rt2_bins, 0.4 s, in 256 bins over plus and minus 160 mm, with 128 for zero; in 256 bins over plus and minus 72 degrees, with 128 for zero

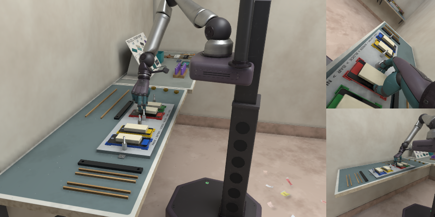R 361 134 51, 0 0 -100, -13 99 0, 39, tips 15 19 124, 24 73 126, 7 73 125, -10 42 56, -22 41 51. Base. Camera -136 1280 573, 30 -87 -39, -94 -33 1

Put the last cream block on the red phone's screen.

0 128 127 128 128 128 128 190 128 128 128 128 128 128 128 128 128 128 128 128 128 128 128 128 128 128
